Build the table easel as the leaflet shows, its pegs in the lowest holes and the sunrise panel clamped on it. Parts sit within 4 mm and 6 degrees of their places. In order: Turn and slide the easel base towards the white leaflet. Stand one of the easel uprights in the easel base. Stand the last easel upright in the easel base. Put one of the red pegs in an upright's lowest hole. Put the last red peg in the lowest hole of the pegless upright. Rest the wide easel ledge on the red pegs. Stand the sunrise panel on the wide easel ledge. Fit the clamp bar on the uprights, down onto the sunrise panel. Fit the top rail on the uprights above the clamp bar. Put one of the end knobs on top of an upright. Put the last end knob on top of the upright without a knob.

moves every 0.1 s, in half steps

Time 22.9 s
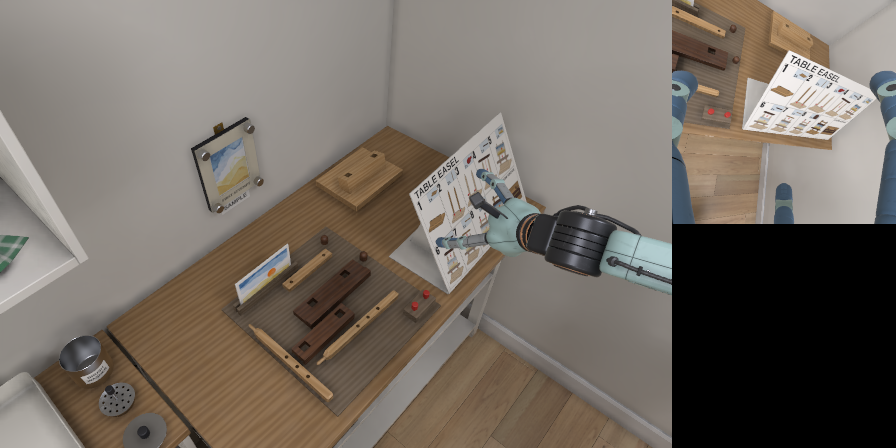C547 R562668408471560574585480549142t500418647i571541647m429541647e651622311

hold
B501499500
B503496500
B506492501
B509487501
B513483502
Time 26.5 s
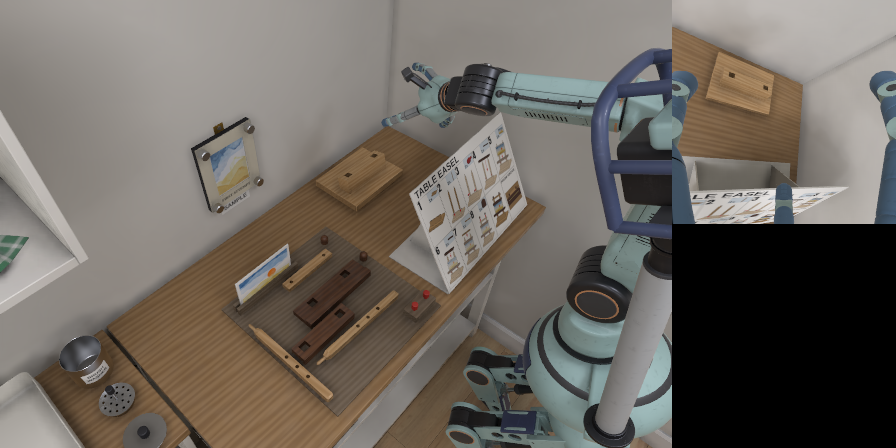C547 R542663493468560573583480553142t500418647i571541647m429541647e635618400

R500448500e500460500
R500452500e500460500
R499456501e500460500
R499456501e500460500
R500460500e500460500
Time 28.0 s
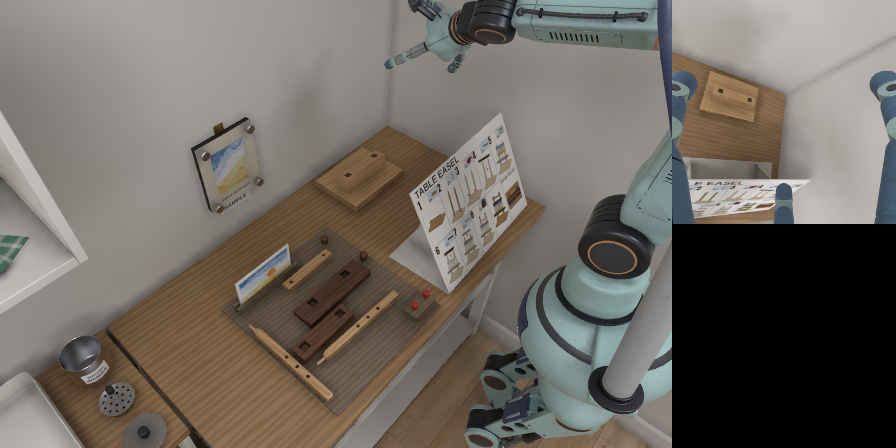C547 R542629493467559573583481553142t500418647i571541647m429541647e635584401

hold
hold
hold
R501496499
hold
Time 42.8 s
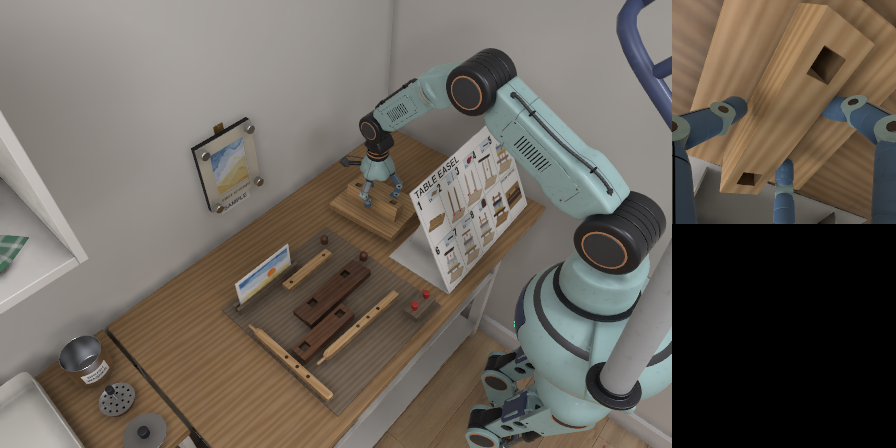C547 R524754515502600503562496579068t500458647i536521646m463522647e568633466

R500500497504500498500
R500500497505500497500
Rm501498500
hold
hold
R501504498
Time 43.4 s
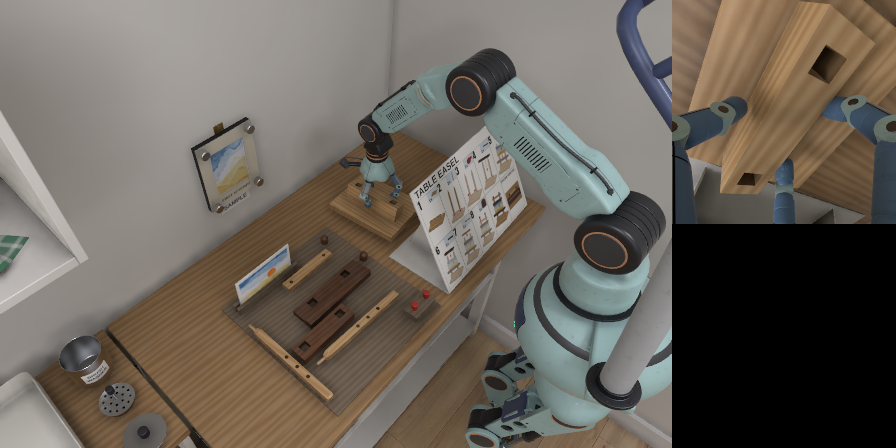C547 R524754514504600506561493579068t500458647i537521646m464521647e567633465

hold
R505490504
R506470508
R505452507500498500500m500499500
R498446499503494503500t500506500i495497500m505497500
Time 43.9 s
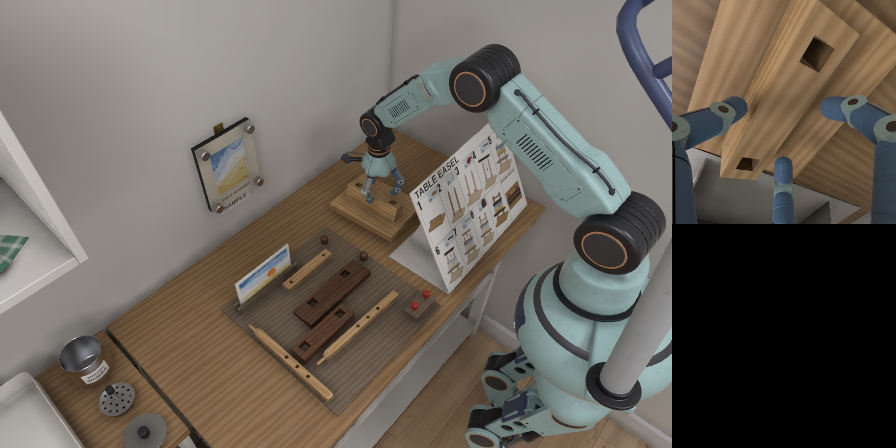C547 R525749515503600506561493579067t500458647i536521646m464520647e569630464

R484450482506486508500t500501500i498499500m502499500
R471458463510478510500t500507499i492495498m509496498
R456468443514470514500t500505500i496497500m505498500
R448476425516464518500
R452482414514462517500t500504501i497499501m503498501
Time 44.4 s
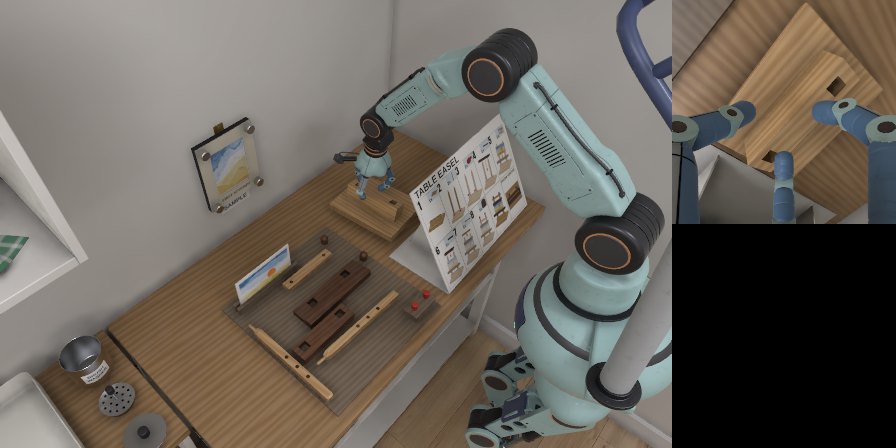C547 R516738504489598516542490590052t500466646i530517646m471517646e571617453

R462484408513462516500t500504500i496498500
R471488403508464512500t500505499i494497499m506497499
R479490400506464508500t500511497i487492496m514492495
R485490399506462502500t500500501i500500501m499500500
R488490399503462500500t500497501
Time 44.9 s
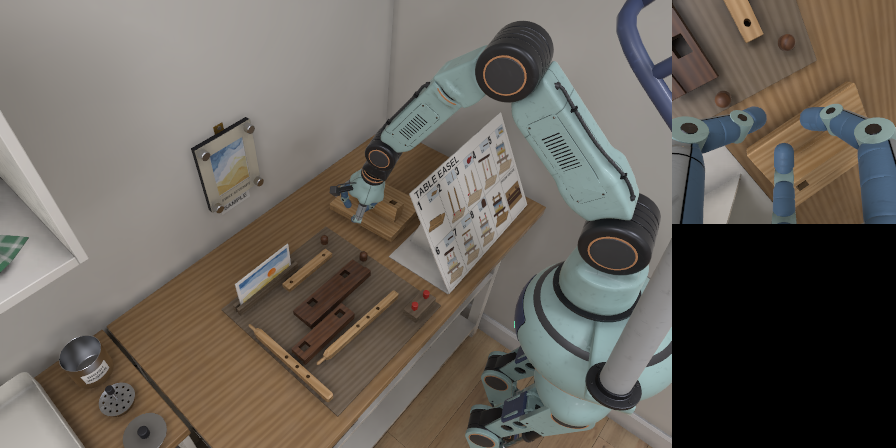C547 R508735477474595518510484598031t500475645i521512645m481511644e572608439

R489490397501464498500i506503502
R490492399503464497500m497502501
R495494400501462496500
R498496399501460493500
R506498399497460487500
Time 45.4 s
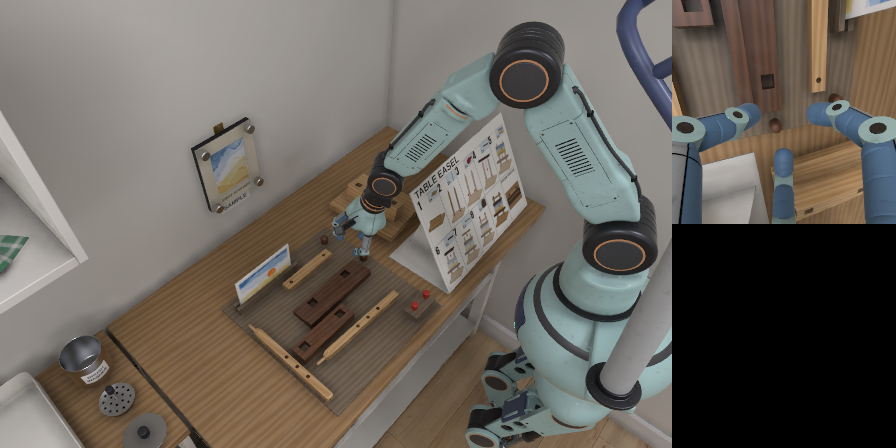C547 R506733452472595512478482596044t500470647i526515647m474515647e573603427

R515502401497462482500
R521504403496462476500
R524506403496460473500
R523508413495464475500
R521506424496468476500
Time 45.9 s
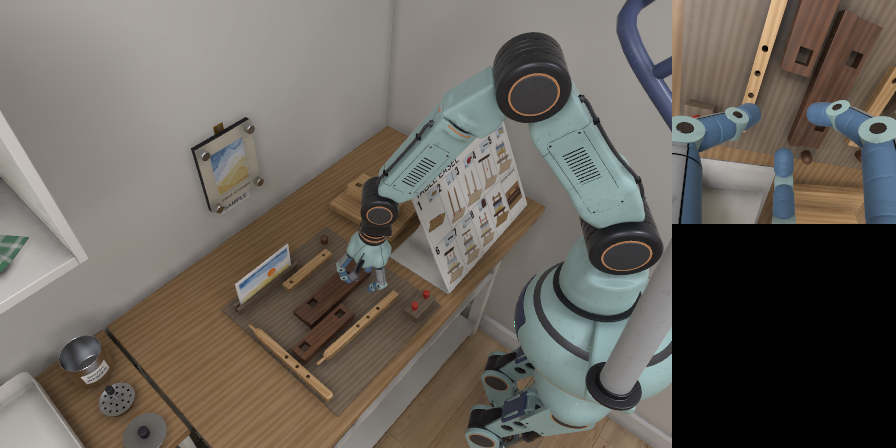C547 R512734425488599502442491581044t500470647i526515647m474515647e570602417

R516504446498478483500
R508504468498486490500
R506502484498492493500
R502500494
hold
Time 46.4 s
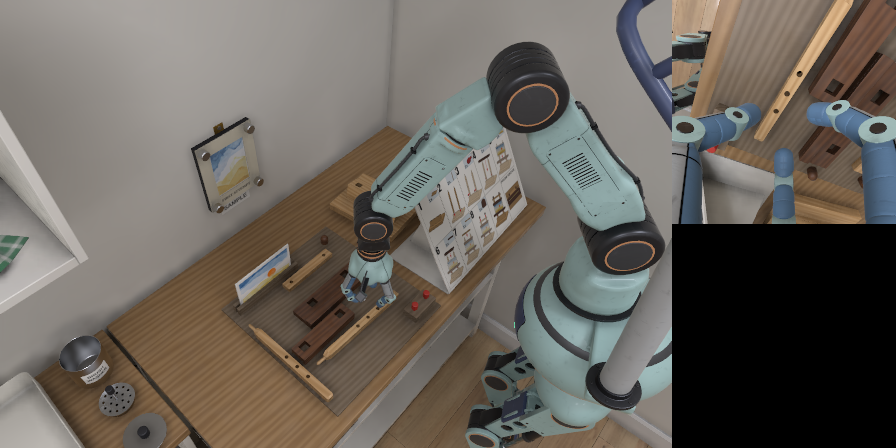C547 R515735414500600500429500571044t500470647i526515647m474515647e569603413

hold
R499514502
R499532502
R496554502
R495568503
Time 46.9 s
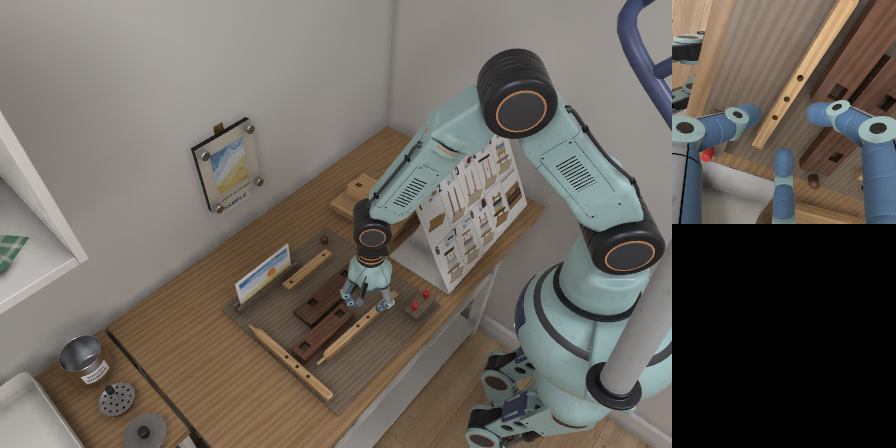C547 R515741414500600500429500571044t500470647i526515647m474515647e564607414

R496560502
R497542500
R500520500
R500506500
hold
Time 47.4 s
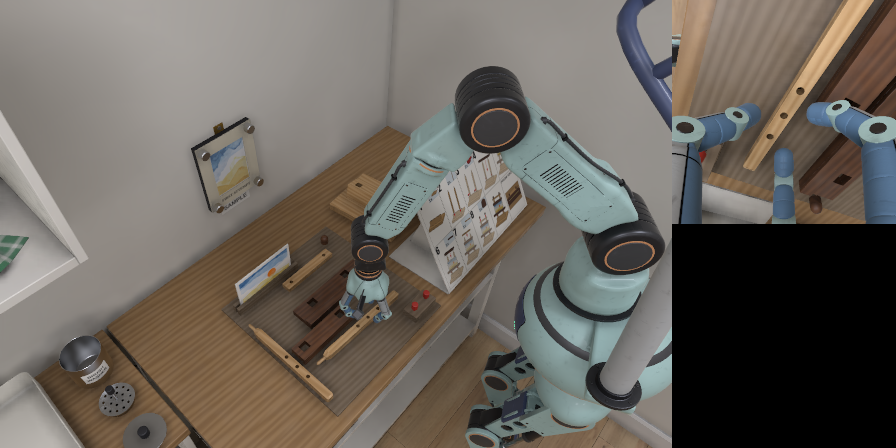C547 R514751414500600500430500571044t500470647i526515647m474515647e558613414

hold
R495514506
R490530512
R490540510
R496542502
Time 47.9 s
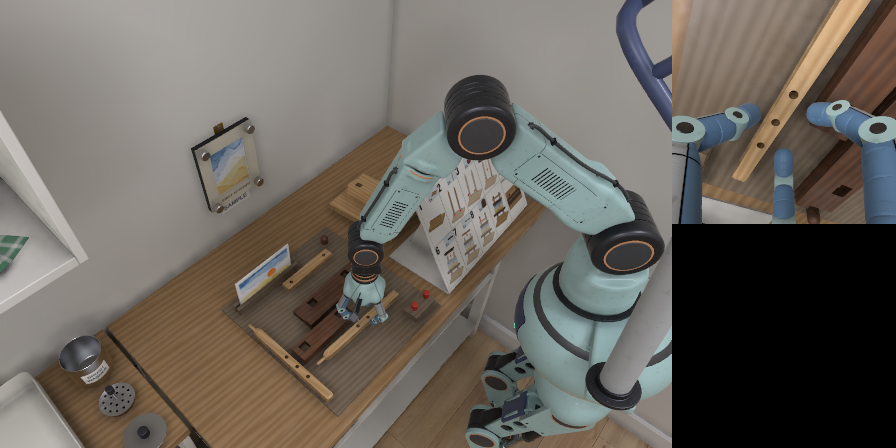C547 R512758416500600500430500571044t500470647i526515647m474515647e554618415

R501534498
R501524498
R503514497
R504506495
R506502492
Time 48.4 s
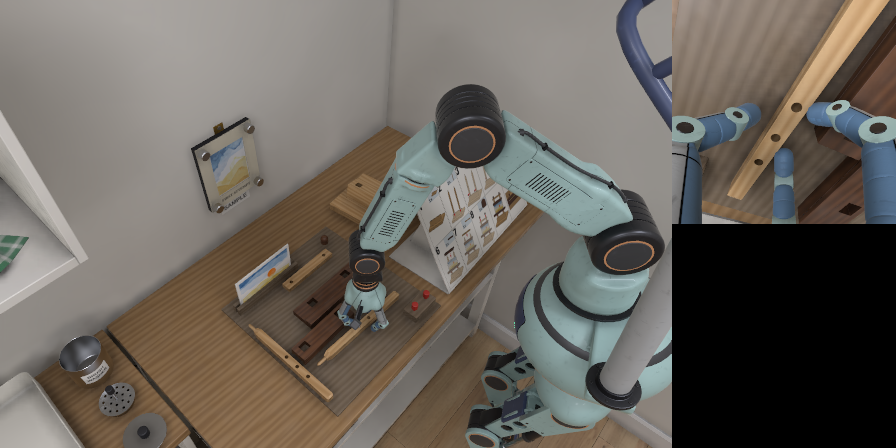C547 R513762415500600500429500571044t500470647i526515647m474515647e551622415

R509500489
R509500492
R507500495
hold
R499500502
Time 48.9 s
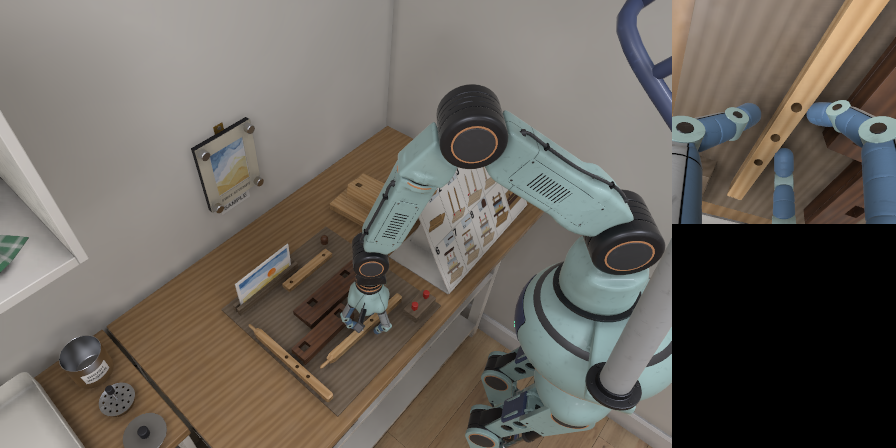C547 R515762414500600500430500571044t500470647i526515647m474515647e552621414

R497502503
R497506503t500506500i494497500m505497500
R499510502t500512500i489494500m510494500
R500512500t500512500i489494500m511494500
Rt500503499i496498498m504498498
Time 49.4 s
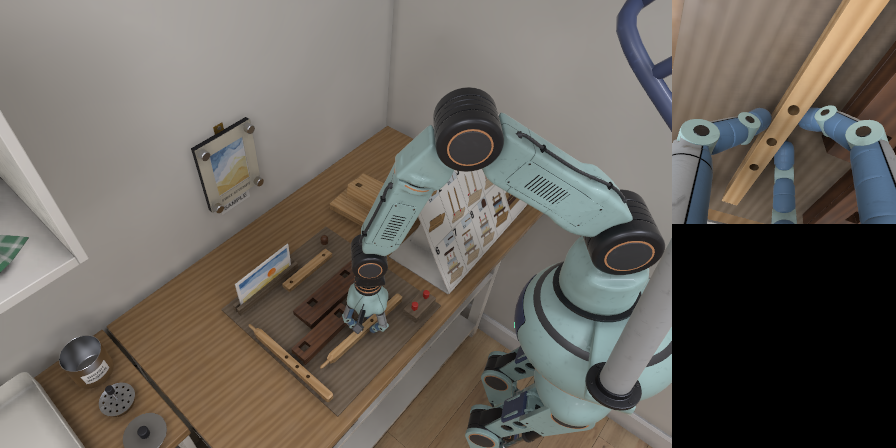C547 R514764414500600500430500571026t500479647i518511647m482511647e551623414

R500502500t500505497i493496496m507496496
Rt500509495i490493494m509493494
Ri490493495m510493495
hold
hold
hold
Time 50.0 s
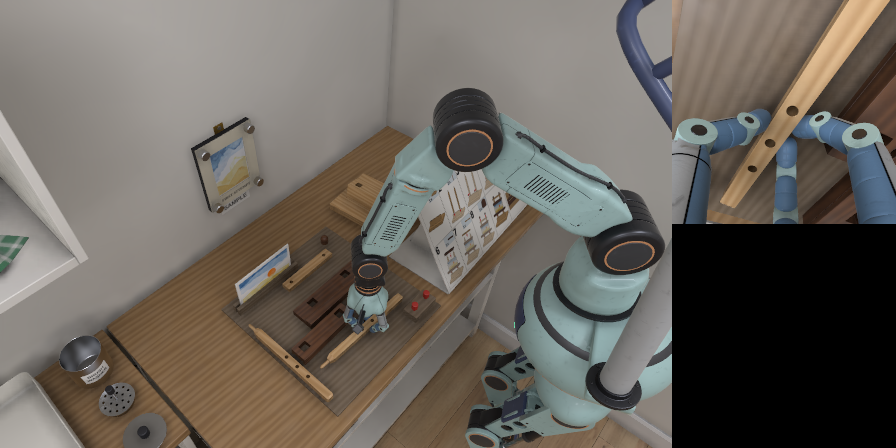C547 R514765414500600500430500571016t500480646i511509644m489509643e551623415

R500490500m503495498
R500480500499502502500
R498468506499506504500
R496458515498512506500m504495497
R493454528497522513500
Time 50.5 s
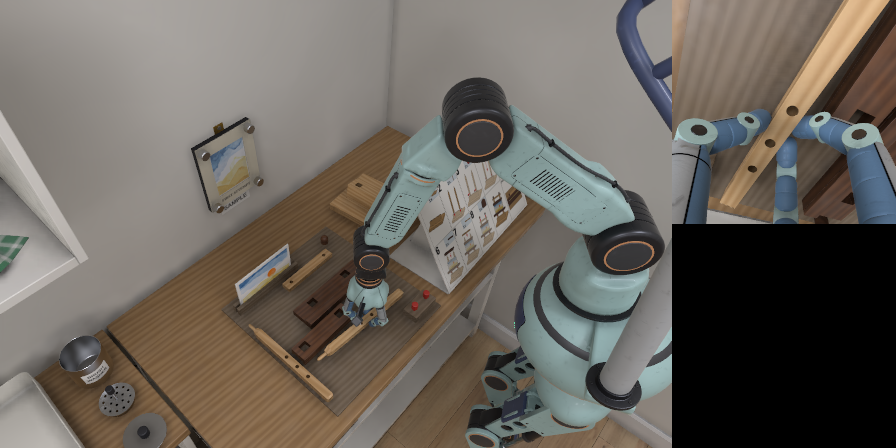C547 R513758416497600499433499574016t500480646i510509644m489509643e555618416

R490460541496530517500
R485466553496538523500
R480470559498544527500
R480470562500544528500
R480470564501544530500
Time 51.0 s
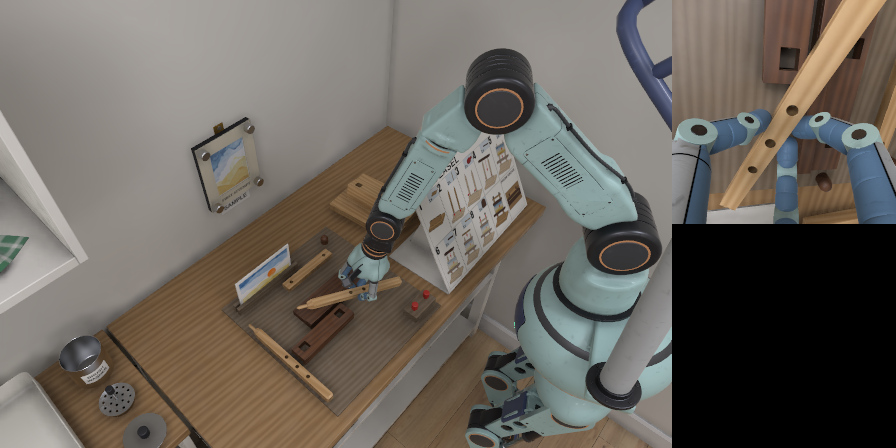C547 R508748430475597502465489593016t500480646i510509643m490509643e563610423

R479470566504544529500
R481470567507544529500
R483468571511544527500
R487468575514546527500
R491468573515544526500
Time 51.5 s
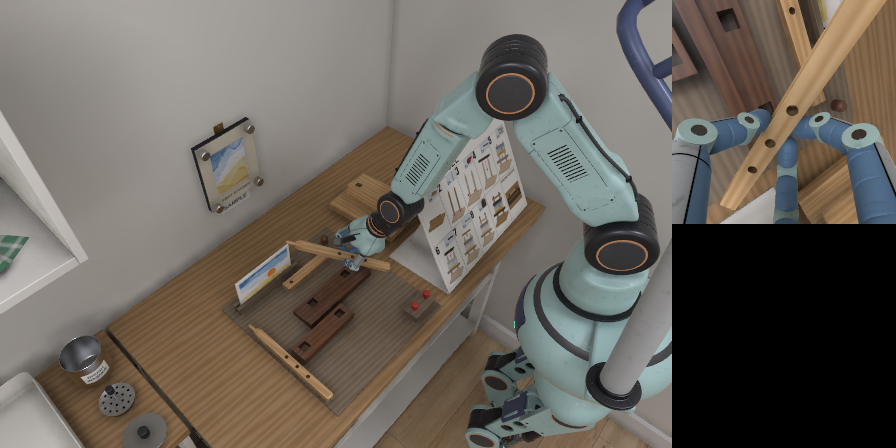C547 R503739450455586523511479597016t500480646i510509643m490509643e567607426

R494468573516544524500
R497468576519544524500
R499468577522544523500
R500466575523546522500m503494498
R500468572522544521500
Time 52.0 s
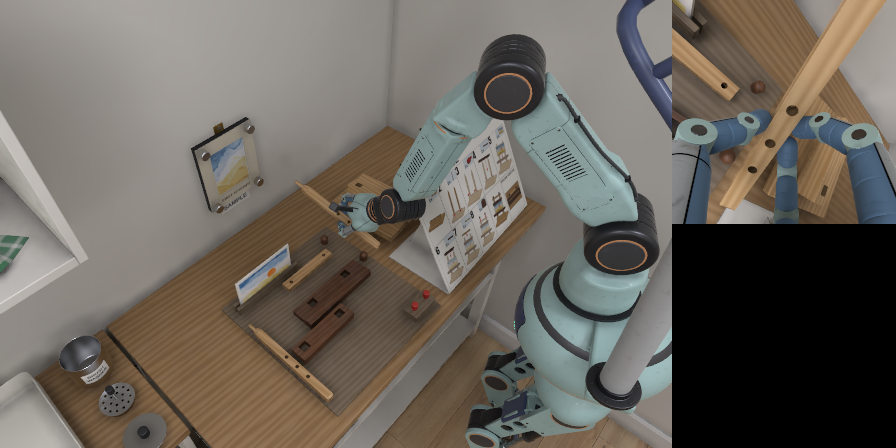C547 R502730472454569556554471579016t500480646i510509643m490509643e566608427

R498468574525544520500
R497468576526546519500
R497470573524546518500
R497472570524546518500
R498474568524546518500
